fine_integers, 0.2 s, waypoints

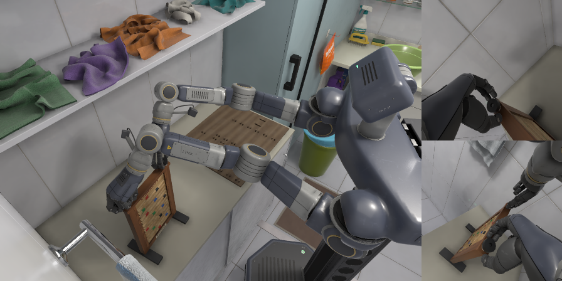R 623 -27 1137, -1 0 -100, 18 98 0, 34, tips 15 22 124, 24 71 125, 6 71 125, -10 41 62, -22 40 57. L 691 152 1137, 0 0 -100, -65 -76 0, 33, tips 15 -23 124, 24 -70 125, 6 -71 126, -10 -40 61, -22 -39 55. Base. Camera 377 571 1852, 9 -70 -70, -99 -14 0
62290,-2656,113672,-2895,-31198,11,3379,1466,2207,12433,2389,7077,12518,600,7096,12469,-996,4059,6185,-2152,3955,5658,69090,15213,113724,29419,-10966,-35,3293,1501,-2277,12427,2392,-7039,12513,604,-7102,12557,-1012,-4025,6147,-2151,-3900,5524,0,0,0

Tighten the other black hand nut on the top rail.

62352,-2523,113786,-1671,-31360,33,3390,1480,2182,12435,2388,7000,12545,595,7026,12463,-997,4059,6340,-2140,3940,5852,69134,15327,113730,29823,-9799,-56,3326,1528,-2317,12430,2392,-7139,12513,600,-7075,12553,-1012,-4025,6347,-2170,-3970,5739,-8,1,-2
